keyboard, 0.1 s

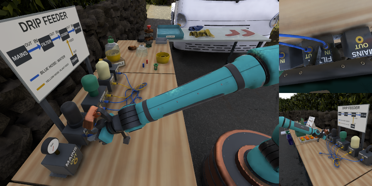R -220 474 298, -81 58 9, -11 0 -99, 30. Camera 1308, -2 64 77, 100 4 0

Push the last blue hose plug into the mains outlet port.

> d6 r5 s1 q1 l1
